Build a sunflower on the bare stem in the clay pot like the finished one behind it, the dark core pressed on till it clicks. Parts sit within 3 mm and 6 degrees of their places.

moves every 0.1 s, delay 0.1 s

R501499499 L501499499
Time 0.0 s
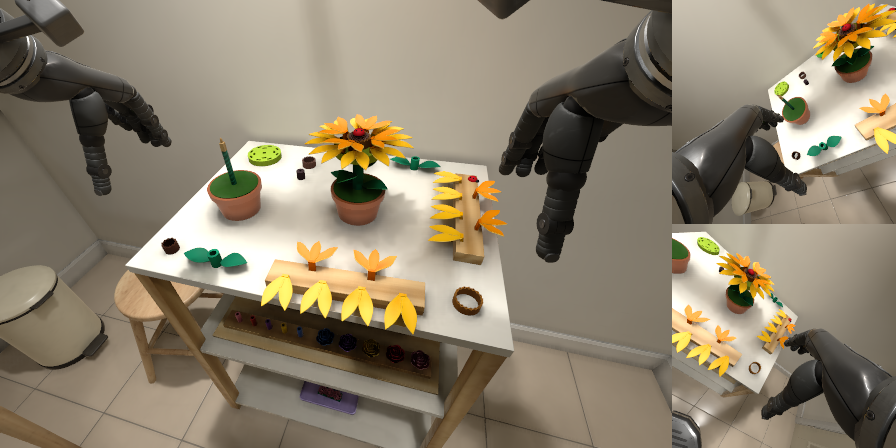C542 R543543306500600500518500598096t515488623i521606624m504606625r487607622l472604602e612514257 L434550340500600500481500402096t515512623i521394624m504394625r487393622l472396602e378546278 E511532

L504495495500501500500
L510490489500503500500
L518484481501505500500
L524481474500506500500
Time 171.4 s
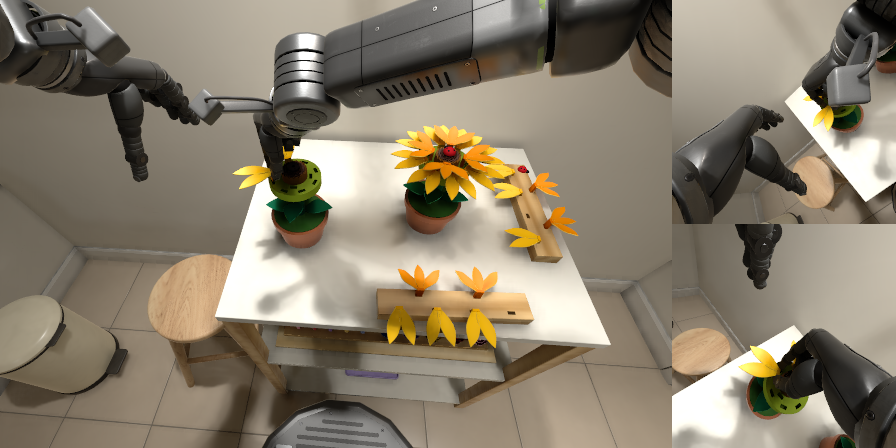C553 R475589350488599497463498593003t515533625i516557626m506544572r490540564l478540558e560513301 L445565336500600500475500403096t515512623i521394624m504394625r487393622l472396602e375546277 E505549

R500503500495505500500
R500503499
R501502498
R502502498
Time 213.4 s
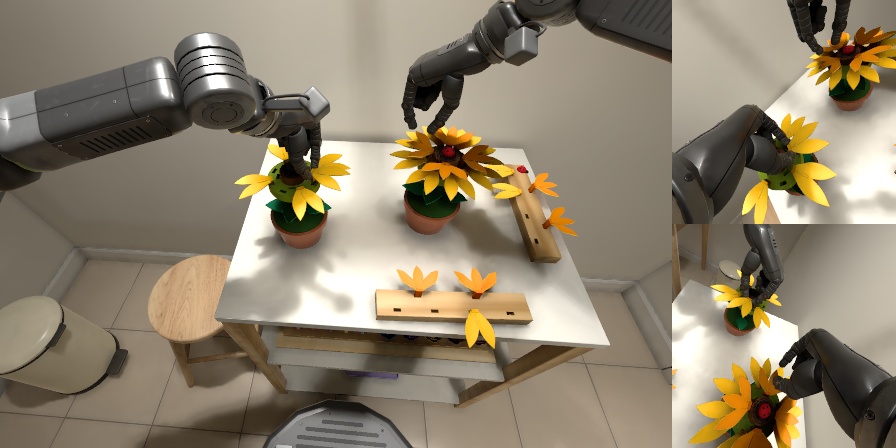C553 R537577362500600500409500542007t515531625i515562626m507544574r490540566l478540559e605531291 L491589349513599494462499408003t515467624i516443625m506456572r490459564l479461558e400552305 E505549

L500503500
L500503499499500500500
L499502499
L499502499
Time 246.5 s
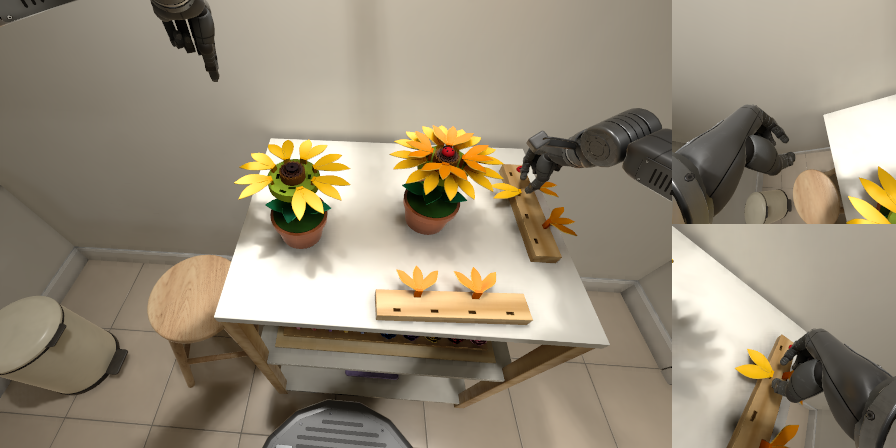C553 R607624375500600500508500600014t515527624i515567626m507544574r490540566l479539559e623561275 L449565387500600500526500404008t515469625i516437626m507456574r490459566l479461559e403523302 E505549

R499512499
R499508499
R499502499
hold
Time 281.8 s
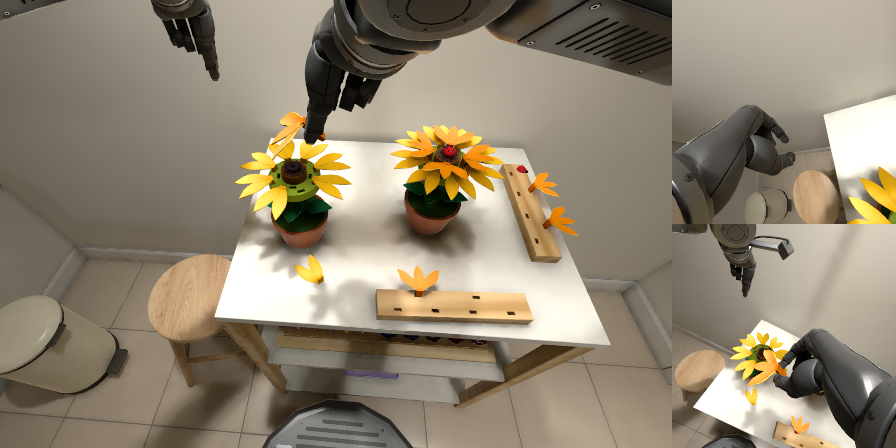C553 R497549321470595504504497600001t515534624i516558625m506543572r490541564l479540558e587527301 L449565387500600500526500404008t515469625i516437625m507456574r490459566l479461559e404521302 E505549

R548496466e542500476
R551499470
R554503476
R556507482498500499500
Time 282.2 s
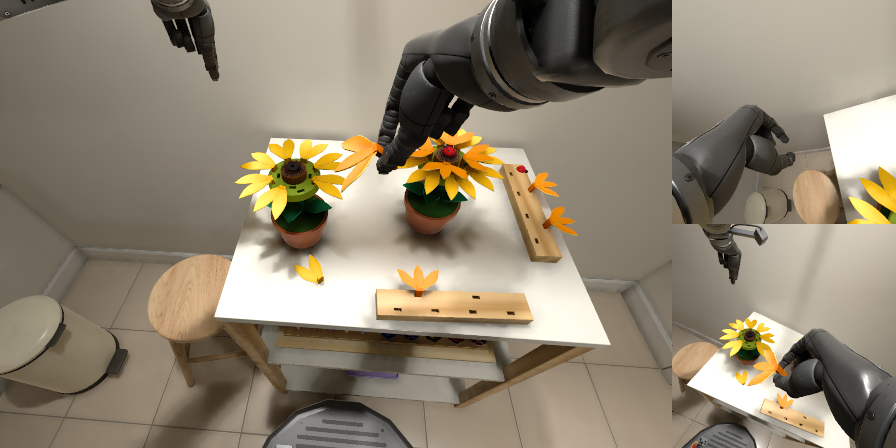C553 R516547308470595504505497600001t515534624i516558625m506543572r490541564l479540558e603527292 L449565387500600500526500404008t515469625i516437626m507456574r490459566l479461559e404521302 E505549

R556511489
R555514495
R555518502499501500500
R553521508
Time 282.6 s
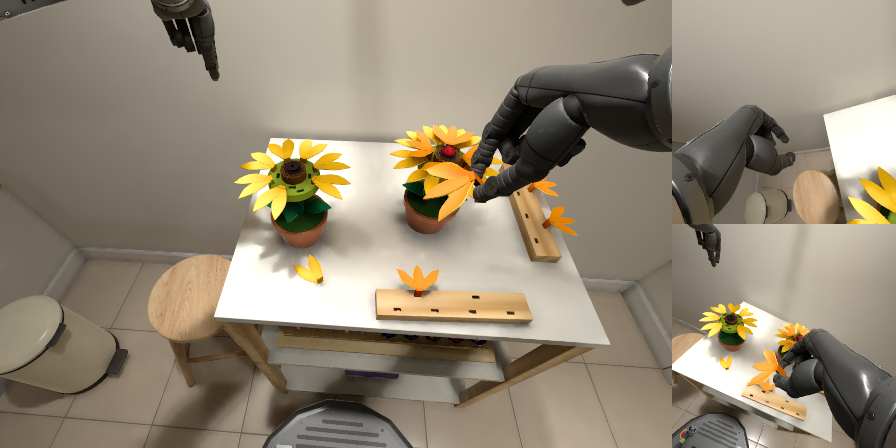C553 R538552303470595503505498600001t515534624i516558625m506543572r490541564l479540558e624537274 L449565387500600500526500404008t515469625i516437626m507456574r490459566l479461559e404521302 E505549

R550523513
R547524517
R545527521
R542529523
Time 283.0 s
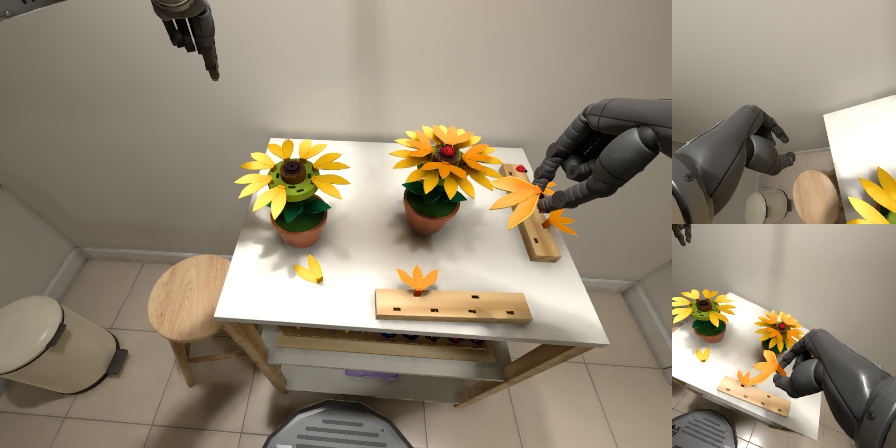C553 R559561308470595502506499600001t515534624i516558625m506543572r490541564l479540558e636548249 L449565387500600500526500404008t515469625i516437625m507456574r490459566l479461559e403521302 E505549

R539531525500501499500
R536532527
R533535529
R531536529500501500500
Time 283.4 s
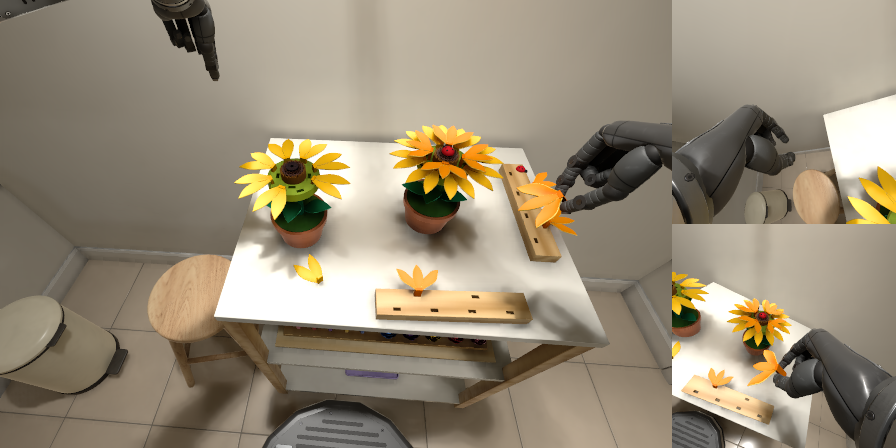C553 R575574319470595502507500600001t515534624i516558625m506543572r490541564l479540558e638551236 L449565387500600500526500404008t515469625i516437626m507456574r490459566l479461559e403521302 E505549

R529539529
R526541528
R522543526
R519545525e498509512
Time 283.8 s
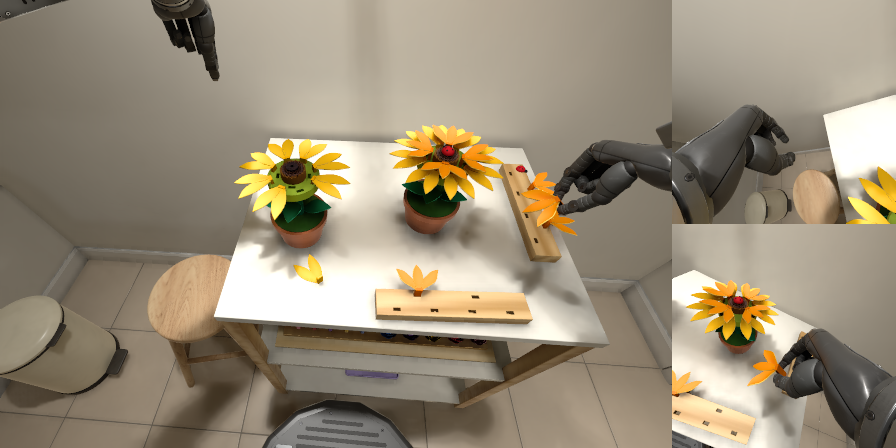C553 R588590330470595502507500600001t515534624i516558625m506543572r490541564l479540558e638554236 L449565387500600500526500404008t515469625i516437626m507456574r490459566l479461559e403521302 E505549

R516546522500501500500e498509512
R512547518
R508544513
R504536508
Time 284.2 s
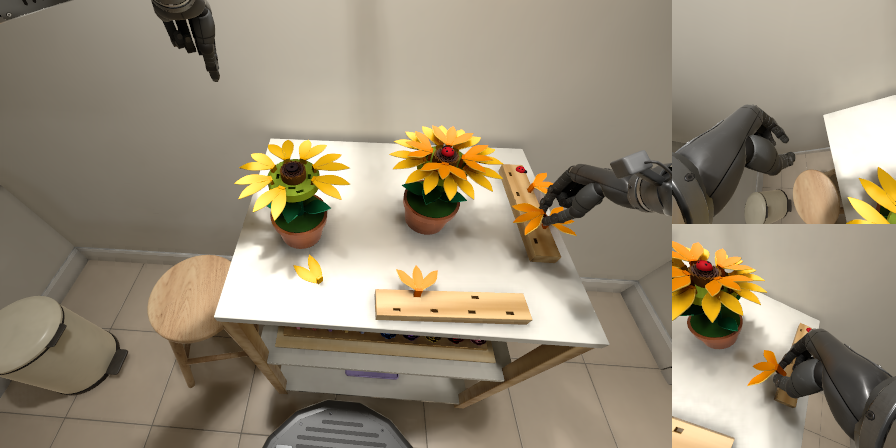C553 R595610340470595502508501600001t515534624i516558625m506543572r490541564l479540558e637558241 L449566387500600500526500404008t515469625i516437626m507456574r490459566l479461559e403522302 E505549

R502528504
R500523501
R499515500
hold
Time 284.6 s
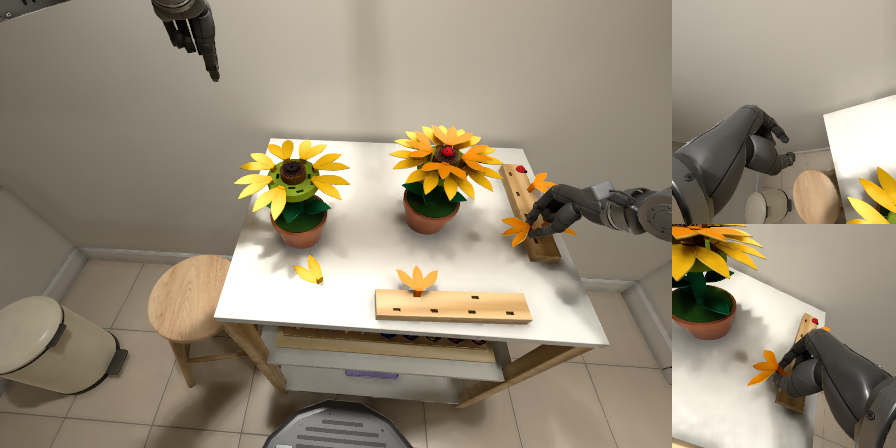C553 R597623342470595502508501600001t515534624i516558625m506543572r490541564l479540558e636562244 L449565387500600500526500404008t515469625i516437625m507456574r490459566l479461559e403521302 E505549

hold
hold
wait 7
R498499499
hold
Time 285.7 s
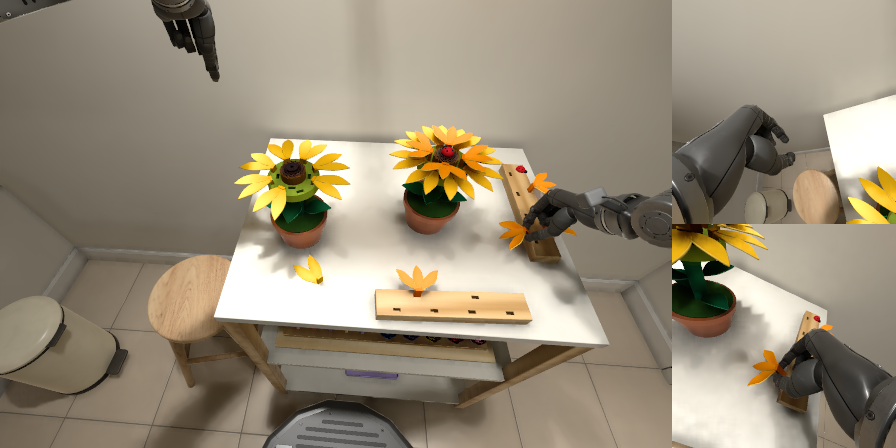C553 R596625342470595502508500600001t515534624i516558625m506543572r490541564l479540558e636563244 L449565387500600500526500404008t515469625i516437626m507456574r490459566l479461559e403521302 E505549

R498499500
hold
hold
R499498499
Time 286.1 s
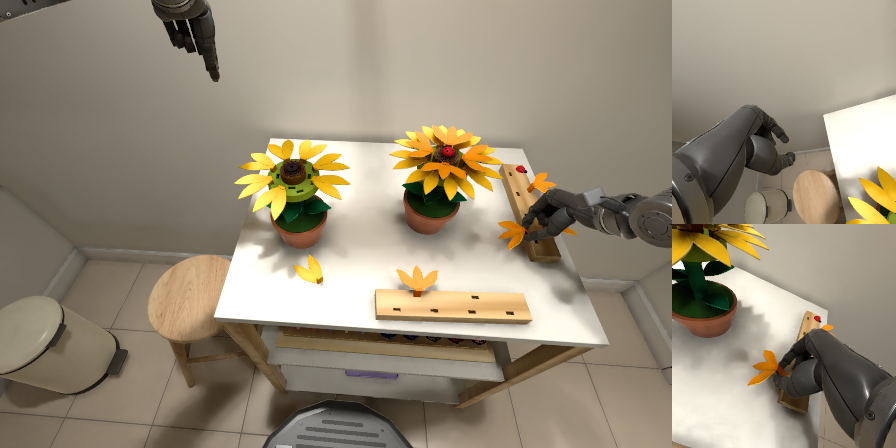C553 R596625342470595502508501600001t515534624i516558625m506543572r490541564l479540558e636563245 L449565387500600500526500404008t515469625i516437626m507456574r490459566l479461559e403521302 E505549

R499499499
R500504499
R501509499
R501511499
R500509500
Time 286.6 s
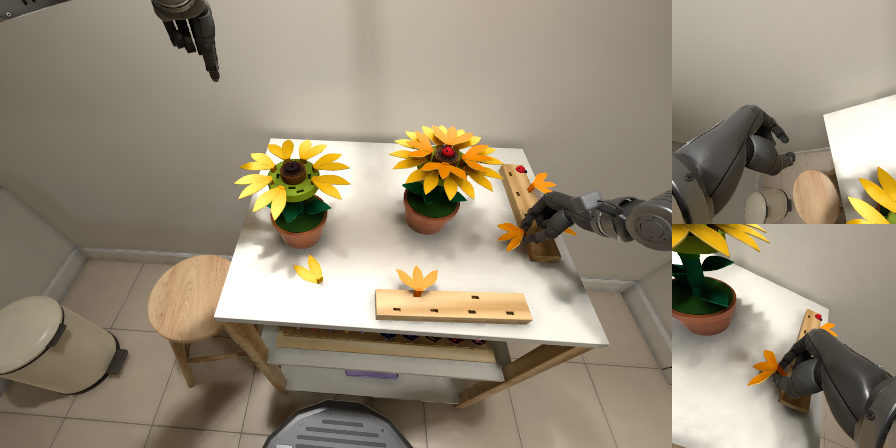C553 R596627342470595502508501600001t515534624i516558625m506543572r490541564l479540558e636564245 L449565387500600500526500404008t515469625i516437626m507456574r490459566l479461559e403521302 E505549

R499507500
R500504499
R501502499
R502499499
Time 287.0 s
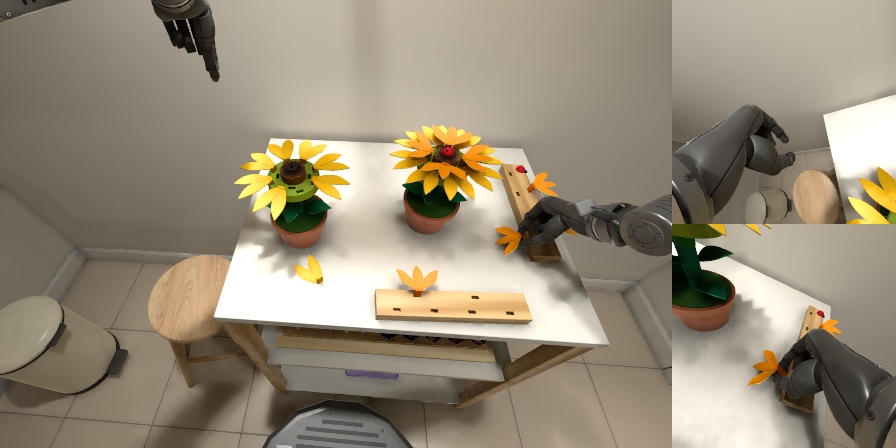C553 R597630342470595502508500600001t515534624i516558625m506543572r490541564l479540558e636565245 L449565387500600500526500404008t515469625i516437626m507456574r490459566l479461559e403521302 E505549

R502498499
R502496499
R501496499
R501496499
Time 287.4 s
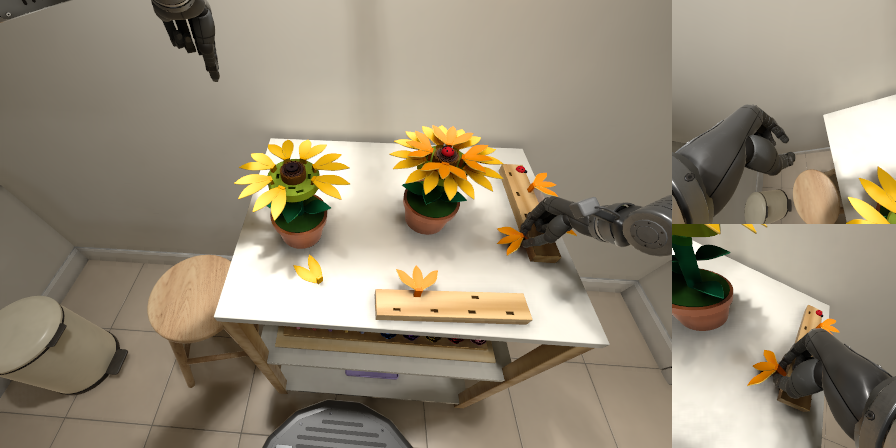C553 R598630342470595502508501600001t515534624i516558625m506543572r490541564l479540558e636565245 L449565387500600500526500404008t515469625i516437625m507456574r490459566l479461559e403521302 E505549

R501496499
R502496499
R502496499
R502496499
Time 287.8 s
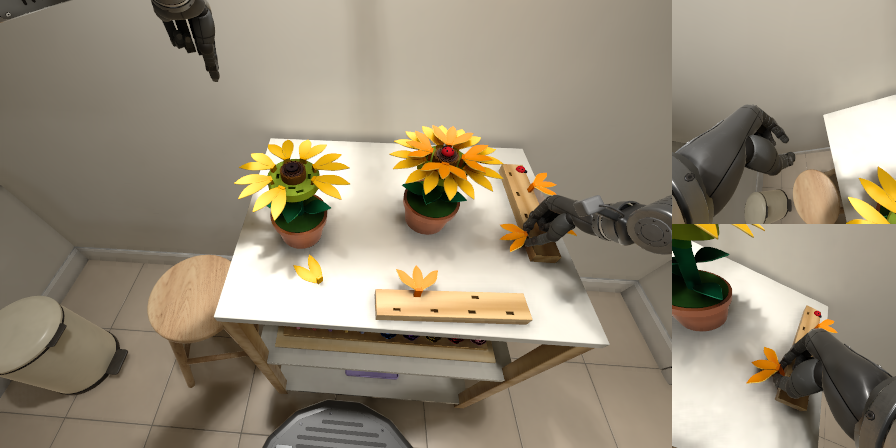C553 R598629342470595502508500600001t515534624i516558625m506543572r490541564l479540558e636564245 L449565387500600500526500404008t515469625i516437626m507456574r490459566l479461559e403521302 E505549

R502497499
R502497499
R502497499
R502498499
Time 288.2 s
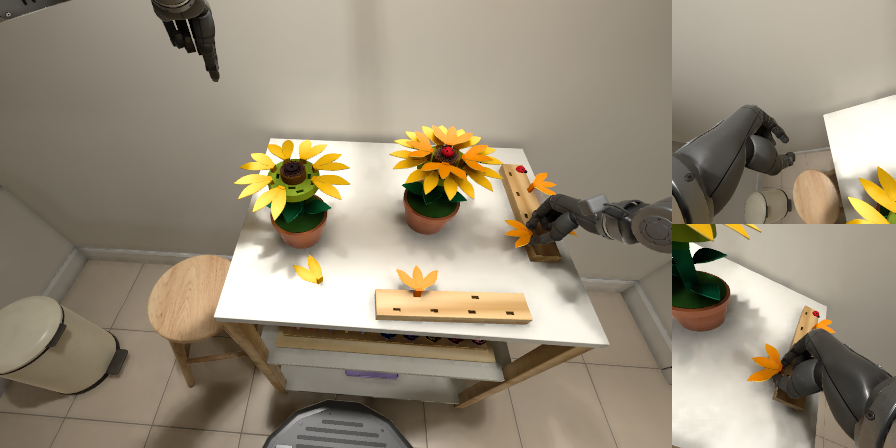C553 R599628342470595502508501600001t515534624i516558625m506543572r490541564l479540558e636564244 L449565387500600500526500404008t515469625i516437626m507456574r490459566l479461559e403521302 E505549

hold
R500498499
R499497499
R498495499
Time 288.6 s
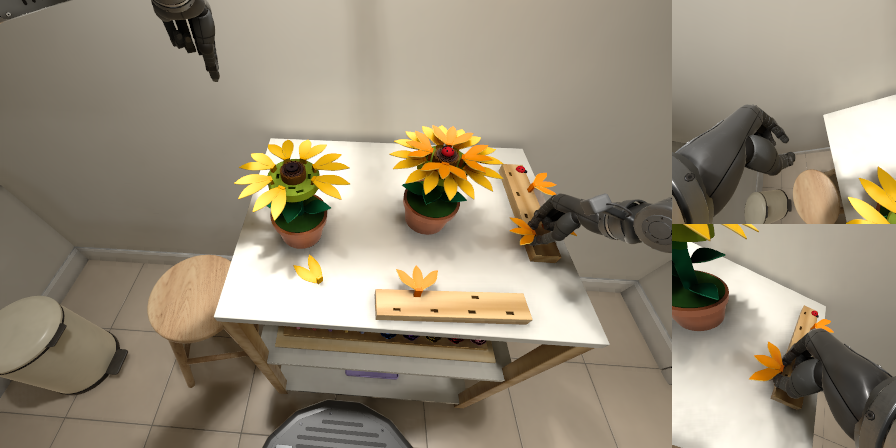C553 R600628342470595502508501600001t515534624i516558625m506543572r490541564l479540558e636564244 L449565387500600500526500404008t515469625i516437626m507456574r490459566l479461559e403521302 E505549

R498493499
R500492499
R503493499
R505494499
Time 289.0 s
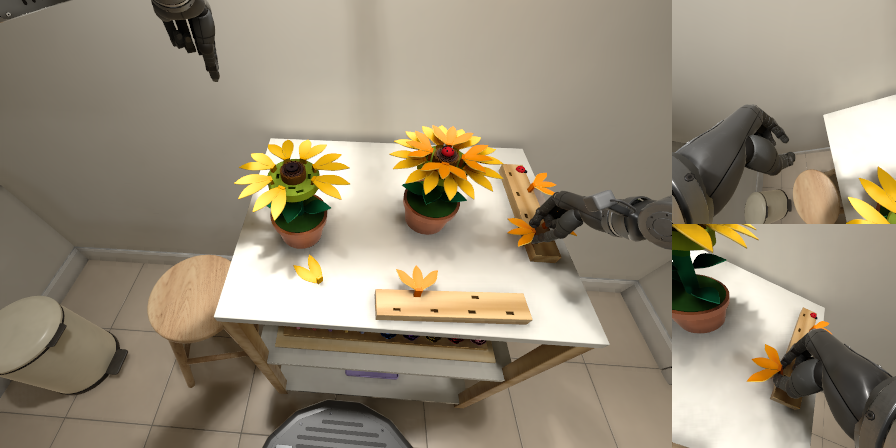C553 R600626342470595502508500600001t515534624i516558625m506543572r490541564l479540558e636563244 L449565387500600500526500404008t515469625i516437626m507456574r490459566l479461559e403521302 E505549

R507497499
R507499499
R505500499
R502499499
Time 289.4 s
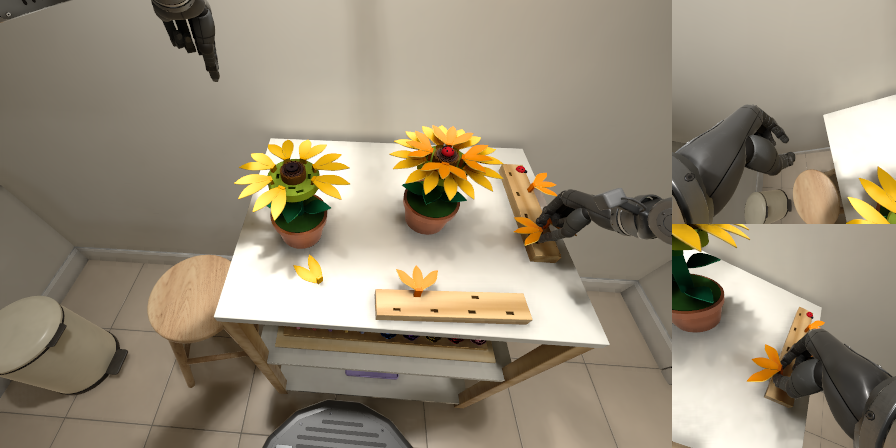C553 R603625342470595502508500600001t515534624i516558625m506543572r490541564l479540558e636562243 L449565387500600500526500404008t515469625i516437626m507456574r490459566l479461559e403521302 E505549

hold
R500499499
hold
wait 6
R498500499502502504500
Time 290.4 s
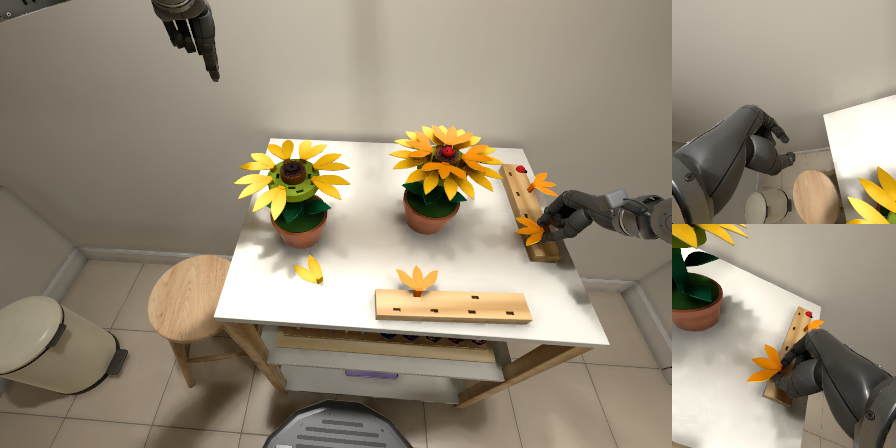C553 R604625342470595502508500600001t515534624i516558625m506543572r490541564l479540558e636562243 L449565387500600500526500404008t515469625i516437626m507456574r490459566l479461559e403521302 E505549

R497501498504503507500
R497502498504502506500
R498502498
hold
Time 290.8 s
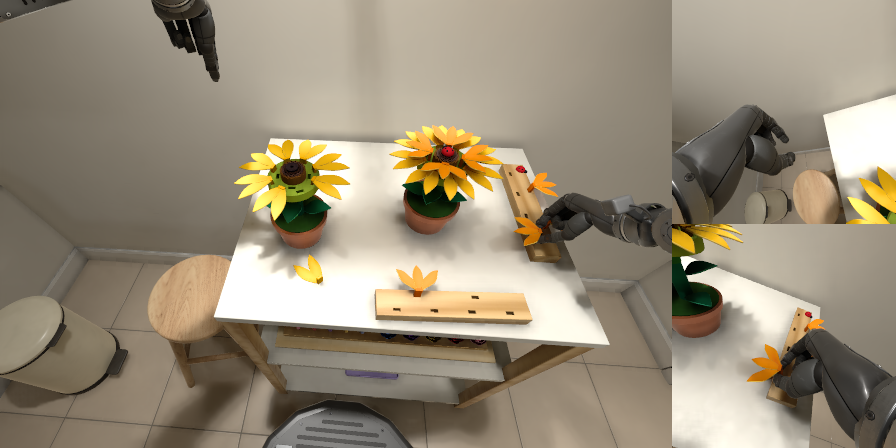C553 R603626342464593507511497599001t515534624i516558625m506543572r490541564l479540558e637562241 L449565387500600500526500404008t515469625i516437626m507456574r490459566l479461559e403521302 E505549

R499501499
hold
R499501499
R499501499
